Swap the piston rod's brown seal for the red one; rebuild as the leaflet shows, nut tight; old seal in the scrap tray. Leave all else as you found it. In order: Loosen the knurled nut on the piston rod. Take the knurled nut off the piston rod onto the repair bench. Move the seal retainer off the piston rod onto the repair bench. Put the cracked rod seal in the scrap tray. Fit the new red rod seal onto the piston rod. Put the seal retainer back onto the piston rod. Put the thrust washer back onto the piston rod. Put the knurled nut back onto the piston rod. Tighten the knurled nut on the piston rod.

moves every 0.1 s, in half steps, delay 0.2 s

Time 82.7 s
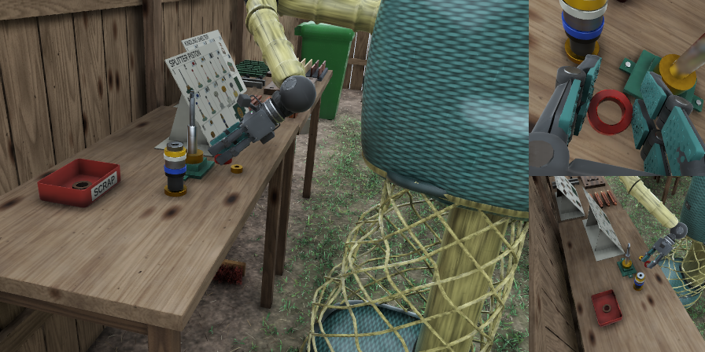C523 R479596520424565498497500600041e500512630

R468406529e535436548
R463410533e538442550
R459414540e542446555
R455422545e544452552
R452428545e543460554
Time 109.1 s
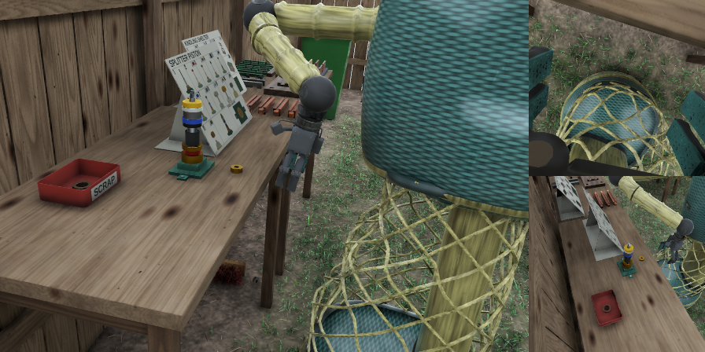C523 R525624524479598505524500597112e499537631

R500512500
hold
hold
hold
R502498497499498497500
R503498495498496492500
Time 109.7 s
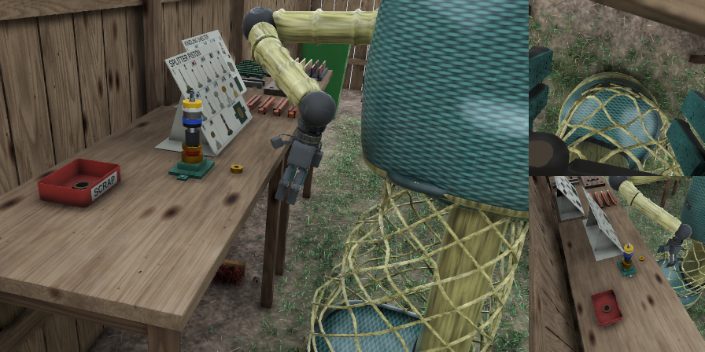C523 R525629524480598505524500597112e499540631

R505498496496492485500
R505498496496488478500
R506498495496486473500e509506526
R507496493496486471500e510514524
R507496493497484469500e508514520
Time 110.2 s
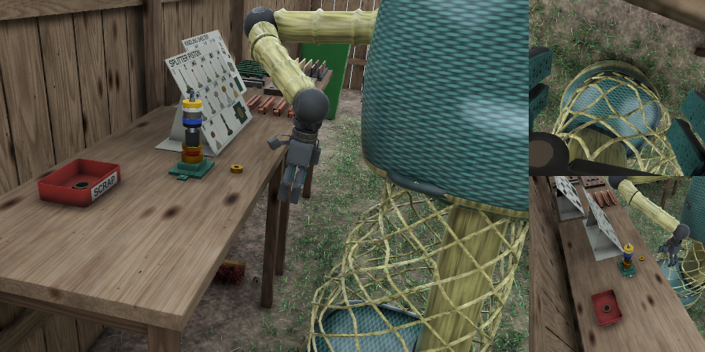C523 R526629523493600501516500599112e500540635

R506496495497484469500e507514512
R506496495497486472500e505520506
R506498495498488474500
R506498495499492480500
R503498495501496488500
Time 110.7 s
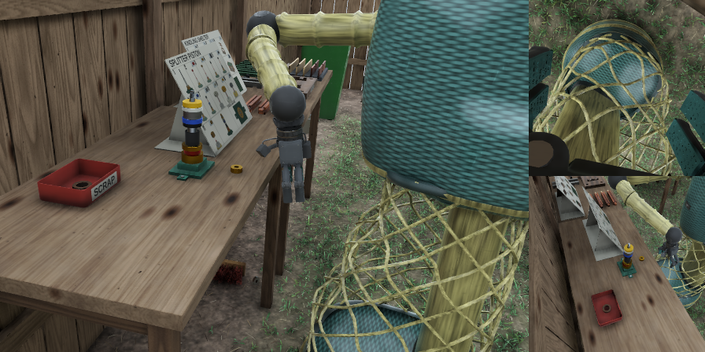C523 R528628521522597500501500600112e502545638

R504498498501498496500
hold
R500500500
hold
hold
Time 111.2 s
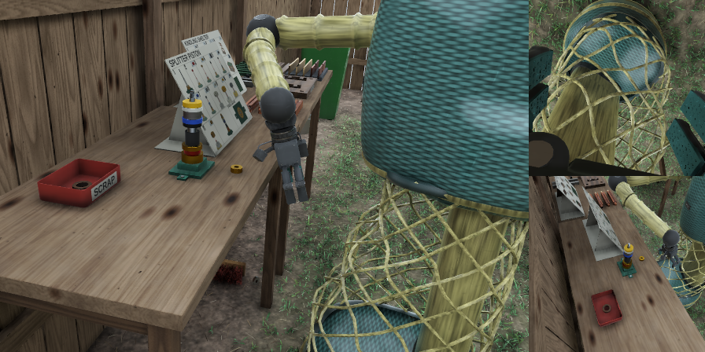C523 R529627520528596500499500600112e502546637

hold
R505496511499502497460
R510490524500504493460
R517482546500510486460e526502554
R527474564499514480463e541506581
R531470582499516477500e556504599
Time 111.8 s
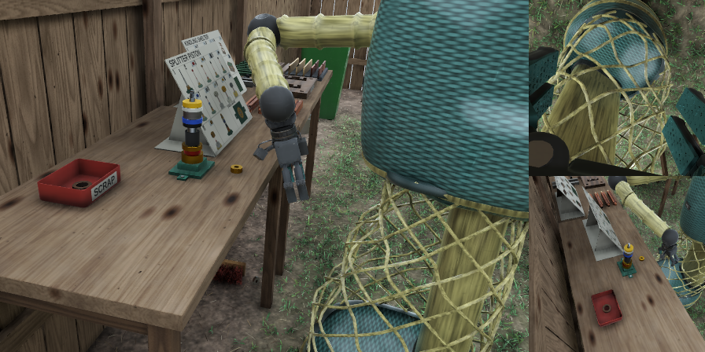C523 R531625526533594499503500600071e505545644

R534468589498518474500e568502609
R535468591496518473500e578502609
R535470594496518473500e589502611
R533472597496516473500e597504607
R531474596495514472500e601502597
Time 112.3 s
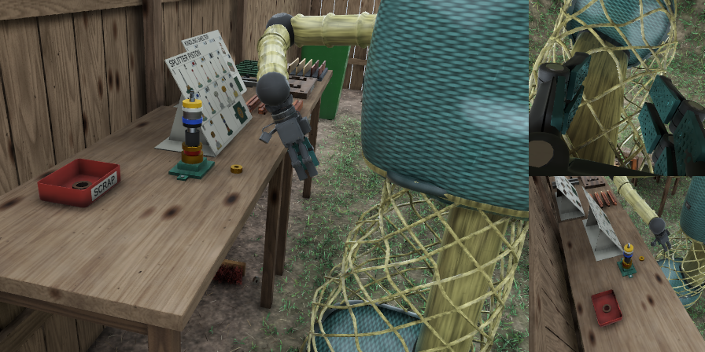C523 R539618547551586490518501598060e525546674

R528480597494512474500e605500591
R526484600494510477500e607500580
R525492602496506478500e603498570
R520502603496500481500e593500556
R516516601497494486500e582498546
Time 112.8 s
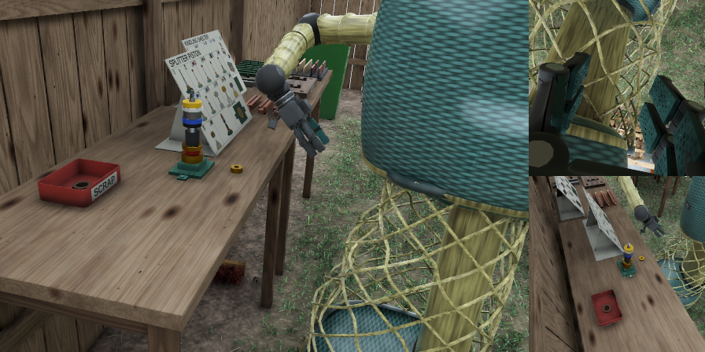C523 R547612574567571478530501595060e554546698

R516524601500490493500e575494539
R522528599502488501500e576492535
R526532597504490508500e585490536
R532534595505490513500e593490534
R535536594505488518500e598488530
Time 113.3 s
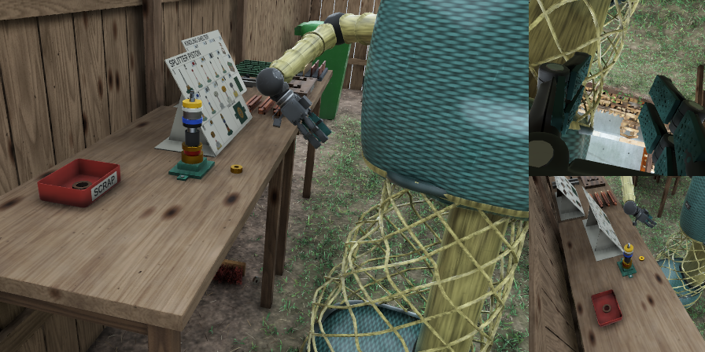C523 R552617602572566481525501597060e578545709

R536536592505488521500e605486528
R536536592506490523500e612484523
R537538591506490526500e623490518
R539542589507488529500
R537552584506486531500
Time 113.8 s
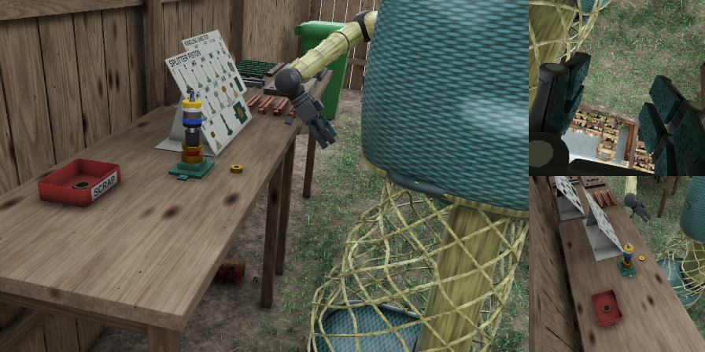C523 R563628630558581490515501599060e609542717

R531562579506484531500
R524572572504480529500
R519580564504478529500
R513586555501478530500
R507592546500476529500e557514491
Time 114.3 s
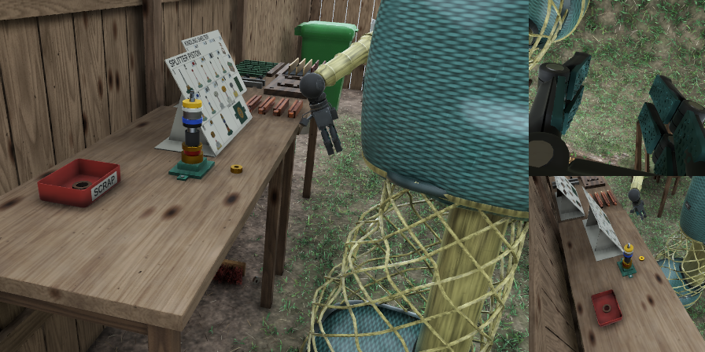C523 R570644649537593499502501600060e638541716

R502596540500474529500e538520490
R499598533499474526500
R494600527498474525500
R490602522496474524500
R490594515495474521500
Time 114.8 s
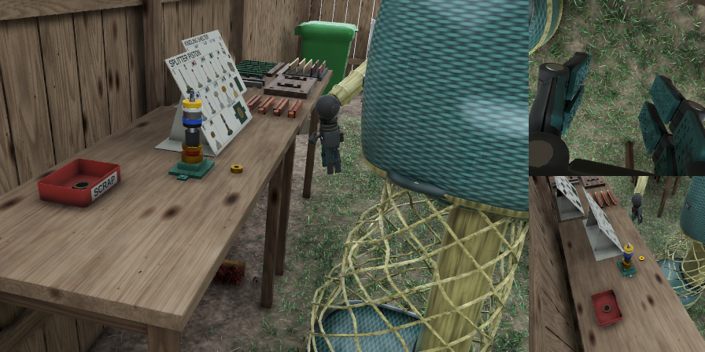C523 R572669660513599503480500598060e646545715

R490580510495478518500
R491558506495484514500e491520499
R495536504497490508500
R499516502
hold
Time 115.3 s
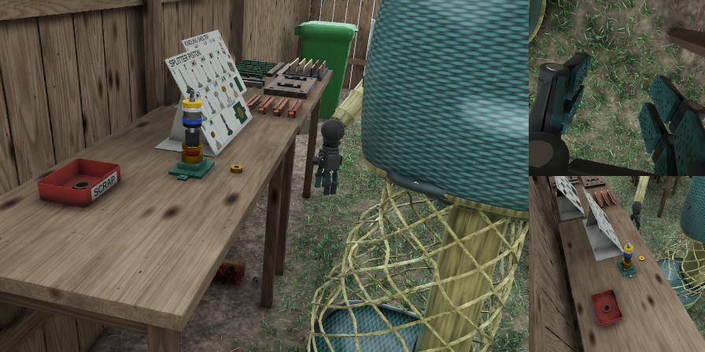C523 R570691663498600499462500592060e642550715

hold
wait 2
R498500499
R497500498
hold
hold
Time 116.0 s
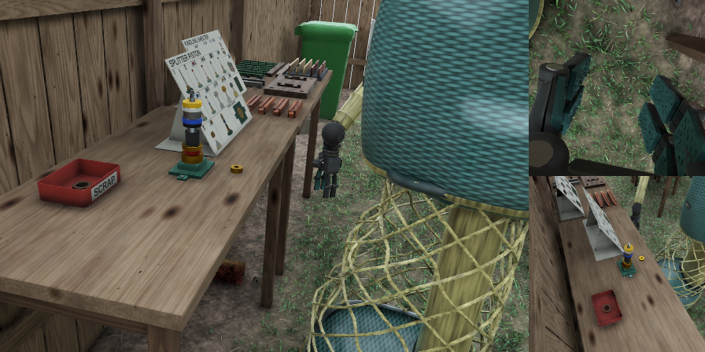C523 R569692663497600499461500592060e641551715

hold
R500502500
R500512500e502512501
R500526500e503528499
R498538499e503540499
R500546500e494542501
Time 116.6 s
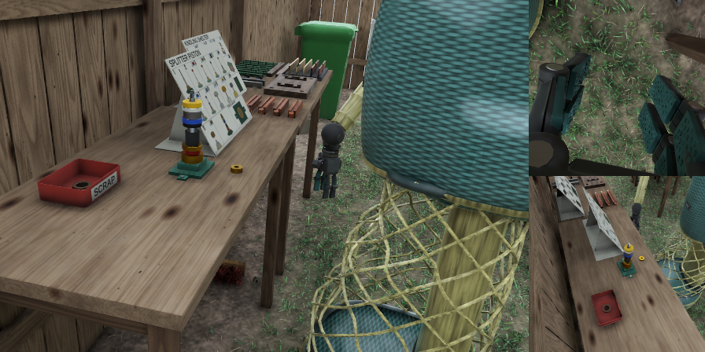C523 R569695663497600499461500592060e641554715

R500550500e494544501
R498544499e497542501
R501538498e500540500
R500540500e500542500
R500544500e500544500
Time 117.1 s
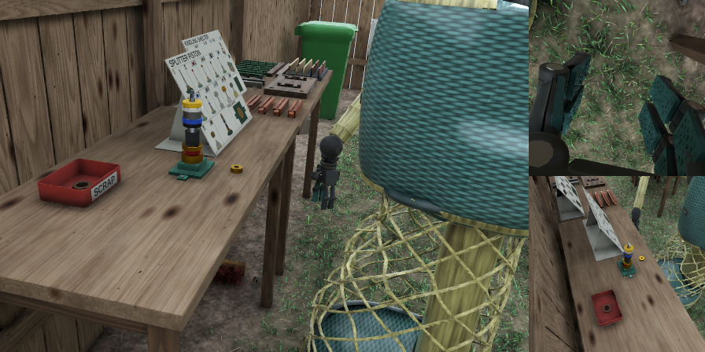C523 R569707663497600499461500592060e640566715

R500544500e500544500
R500540500e503542499
R498538499e503540499
R499534497e500534500
R501530498e500530500
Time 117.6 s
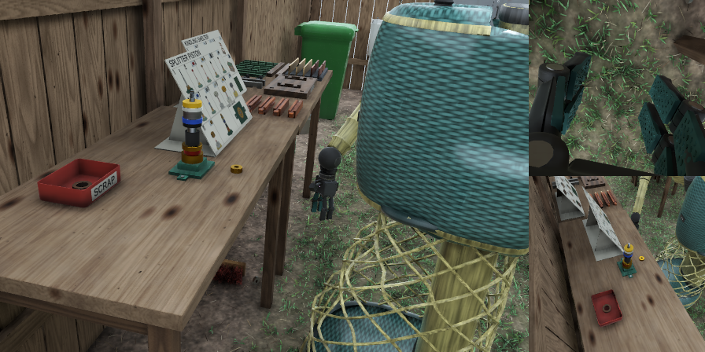C523 R569719663497600499461500592060e640578715

R500528500e504528501
R500520500e509524501
Re509514501
hold
hold
